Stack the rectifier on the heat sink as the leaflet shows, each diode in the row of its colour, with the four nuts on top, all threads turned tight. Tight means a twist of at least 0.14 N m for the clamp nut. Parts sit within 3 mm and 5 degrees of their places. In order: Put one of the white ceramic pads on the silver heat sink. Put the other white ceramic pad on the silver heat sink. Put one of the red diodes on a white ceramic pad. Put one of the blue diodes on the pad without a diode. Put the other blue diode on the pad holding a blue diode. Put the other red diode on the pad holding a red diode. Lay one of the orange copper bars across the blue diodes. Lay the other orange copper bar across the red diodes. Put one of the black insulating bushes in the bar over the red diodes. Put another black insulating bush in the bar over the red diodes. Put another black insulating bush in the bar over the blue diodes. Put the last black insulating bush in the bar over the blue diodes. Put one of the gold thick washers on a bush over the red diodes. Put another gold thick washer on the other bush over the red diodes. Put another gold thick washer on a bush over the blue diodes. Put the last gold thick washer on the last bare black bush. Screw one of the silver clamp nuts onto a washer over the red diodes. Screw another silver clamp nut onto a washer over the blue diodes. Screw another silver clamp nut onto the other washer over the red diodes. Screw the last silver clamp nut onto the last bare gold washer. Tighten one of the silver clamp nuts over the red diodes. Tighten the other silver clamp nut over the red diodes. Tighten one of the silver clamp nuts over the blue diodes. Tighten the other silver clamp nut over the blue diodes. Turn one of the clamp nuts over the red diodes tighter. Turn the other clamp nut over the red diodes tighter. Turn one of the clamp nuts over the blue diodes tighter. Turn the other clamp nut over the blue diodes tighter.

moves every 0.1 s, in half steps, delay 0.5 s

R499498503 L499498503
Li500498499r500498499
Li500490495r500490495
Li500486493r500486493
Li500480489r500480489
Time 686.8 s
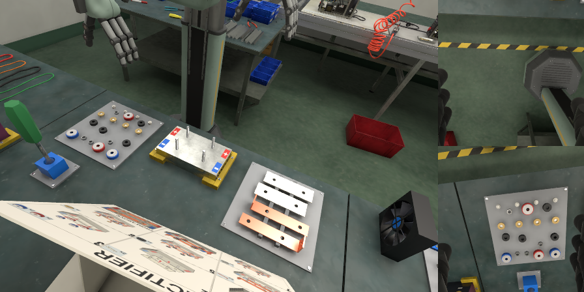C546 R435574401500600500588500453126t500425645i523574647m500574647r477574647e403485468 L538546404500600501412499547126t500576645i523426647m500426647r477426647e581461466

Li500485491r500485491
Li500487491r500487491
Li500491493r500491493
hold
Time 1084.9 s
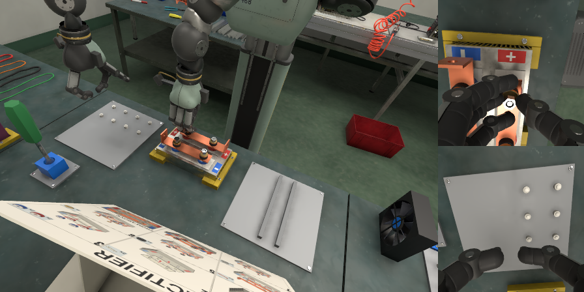C546 R428598380499600499545501589013t500484629i523602629m500514630r477601630e420500450 L494608369500600501544499590012t500514645i523498644m500484647r477499644e552481375

L504486500502386499500
L503488501500384500500i500496501
L503494503500384500500r500498501
L503496503500380500500
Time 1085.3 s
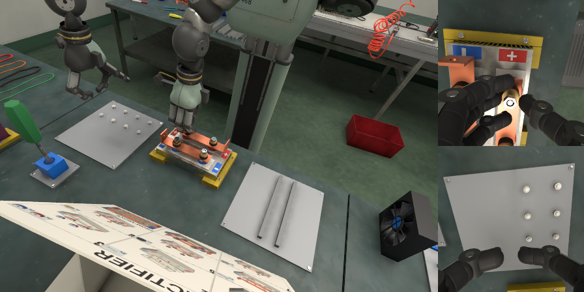C546 R428598380499600499545501589013t500484629i523602629m500514630r477601630e420500450 L494608369499600501541499591018t500518644i523494644m500482647r477495644e552482374

L505498502500382500500
L504500500500384500500r500499500
L503500501502384499500
L501498502502384499500e499530487
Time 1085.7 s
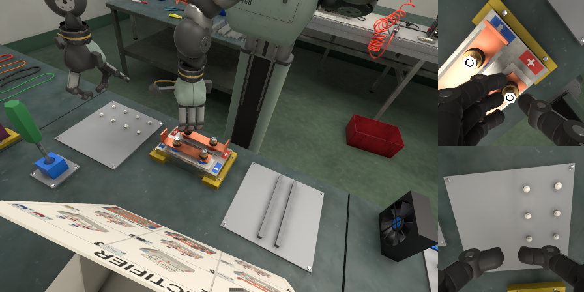C546 R428598380499600499545501589013t500484629i523602629m500514630r477601630e420500450 L495605369498600501463498593015t500517645i523486646m500485647r477487646e558487366

L502498504500384500500
L503498503500386500500
L503500503500386500500e496522495
L503500501500384500500
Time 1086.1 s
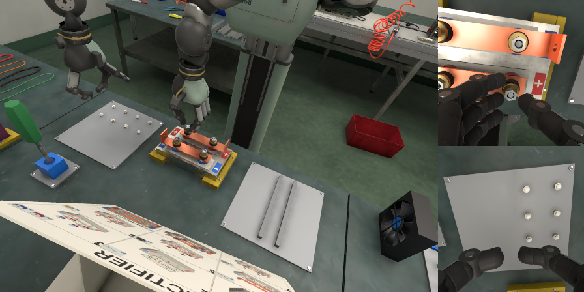C546 R428598380499600499545501589013t500484629i523602629m500514630r477601630e420500450 L495605369498600499408499538014t500517645i523486647m500485647r477485647e561494360

L501498502500384500500
L503498501500384500500e498526494
L503498501500384500500e494504502
L502498499500384500500e493496505
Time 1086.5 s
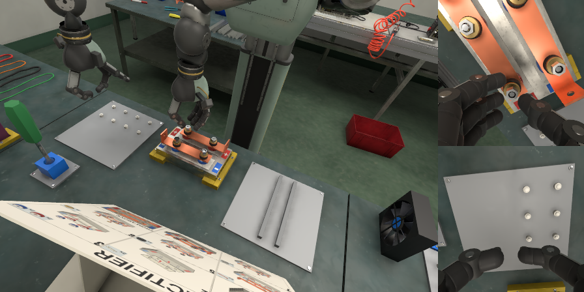C546 R428598380499600499545501589013t500484629i523602629m500514630r477601630e420500450 L495605369499600499412499453014t500517645i523486647m500485647r477485647e562501357

L500498500500384500500e494502502
L503500501502382499500e499508498
L503500501503384501500e501508497
L504498498500380500500e502502499
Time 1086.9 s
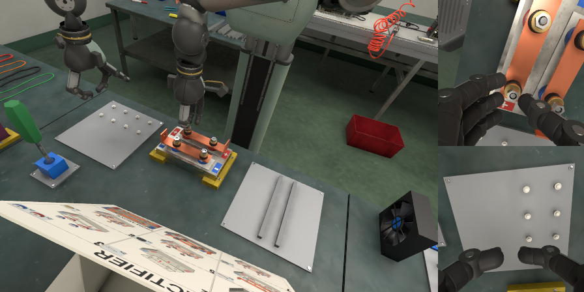C546 R428598380499600499545501589013t500484629i523602629m500514630r477601630e420500450 L494605369501600498481499402014t500517645i523486647m500485647r477485647e562506356

L504498500500382500500e500502500
L503498501500384500500e503506497
L503498501500384500500
L503500501500388500500e505526491
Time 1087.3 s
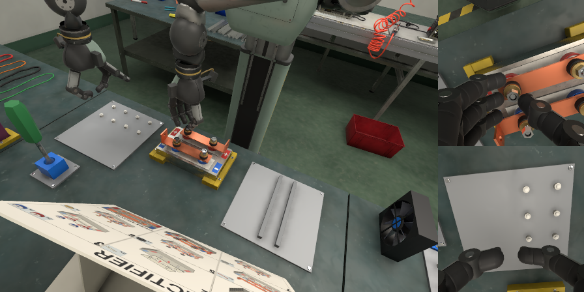C546 R428598380499600499545501589013t500484629i523602629m500514630r477601630e420500450 L494605369502600500572498431014t500517645i523486647m500485647r477485647e561506356

L504504500500412500500
L502506499500436500500e501512497
L503510501500446500500
L501508502498452501500e506552489
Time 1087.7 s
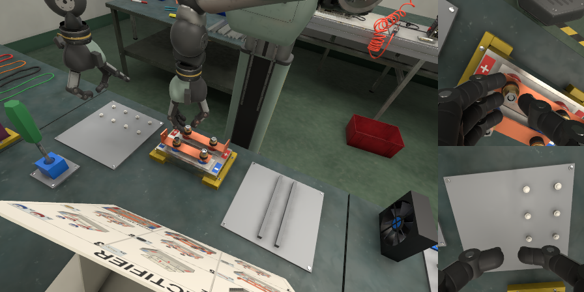C546 R428598380499600499545501589013t500484629i523602629m500514630r477601630e420500450 L494605369502600501600498503014t500517645i523486647m500485647r477485647e562507356

L504508498500462500500t500497500i500503500m500504500r500503500e509582485
L505508496502480499500t500495500i500505500m500501500r500505500e502560495
Lt500498500i500505500r500505500e499518498
Lt500500499i500505500r500505500
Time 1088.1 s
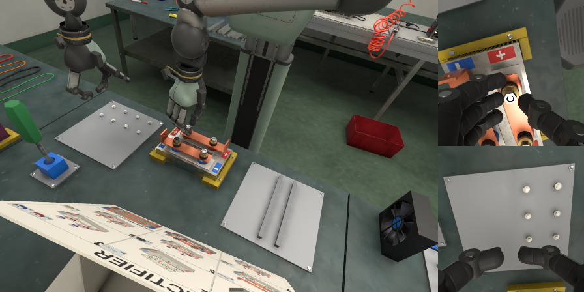C546 R428598380499600499545501589013t500484629i523602629m500514630r477601630e420500450 L494606369501600502567498574014t500517645i523486647m500485647r477485647e563511354

Lt500500499i500505500r500505500
Li500505500r500505500
Lt500498499i500501499m500502499r500501499
Lt500494498i500501499m500504499r500501499
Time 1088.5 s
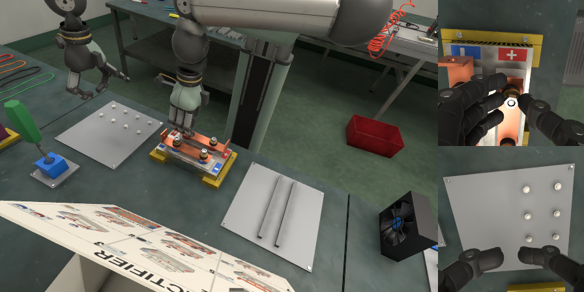C546 R428598380499600499545501589013t500484629i523602629m500514630r477601630e420500450 L494608368500600503545498589012t500516645i523488647m500486647r477487647e564523352

Lt500490496i500502498m500505498r500502498
L503498503498504501500t500488496i500503498m500506498r500503498
L504496505498514501500e498486501
L503496503500552500500t500491497e495456504
